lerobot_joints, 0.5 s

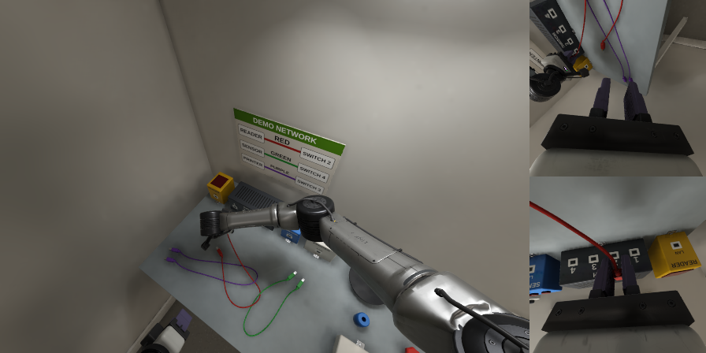R joints 57 17 -83 69 -148 86 -61, 612 -152 115, 30 -41 -86, 86 50 7, 15. L joints 2 30 -32 130 25 -70 55, 391 112 189, 50 -45 -74, 0 85 -52, 25. Torso joints 493. Base. Head -36 50. Camera 223 -46 838, 52 -38 -76, -59 -81 0
{"right_j1.pos": 57.2, "right_j2.pos": 17.3, "right_j3.pos": -83.0, "right_j4.pos": 69.1, "right_j5.pos": -147.7, "right_j6.pos": 86.4, "right_j7.pos": -61.2, "right_grip.pos": 16, "left_j1.pos": 2.2, "left_j2.pos": 29.8, "left_j3.pos": -32.2, "left_j4.pos": 129.9, "left_j5.pos": 25.0, "left_j6.pos": -70.0, "left_j7.pos": 55.3, "left_grip.pos": 26, "t1.pos": 492.8, "forward.pos": 0.0, "left.pos": 0.0, "turn_left.pos": 0.0, "pan.pos": -36.2, "tilt.pos": 49.6}

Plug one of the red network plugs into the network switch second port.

{"right_j1.pos": 58.4, "right_j2.pos": 15.4, "right_j3.pos": -82.4, "right_j4.pos": 62.9, "right_j5.pos": -144.4, "right_j6.pos": 89.9, "right_j7.pos": -60.6, "right_grip.pos": 0, "left_j1.pos": 2.2, "left_j2.pos": 29.8, "left_j3.pos": -32.2, "left_j4.pos": 130.0, "left_j5.pos": 25.0, "left_j6.pos": -70.1, "left_j7.pos": 55.3, "left_grip.pos": 26, "t1.pos": 492.3, "forward.pos": 0.0, "left.pos": 0.0, "turn_left.pos": 0.0, "pan.pos": -36.2, "tilt.pos": 49.6}
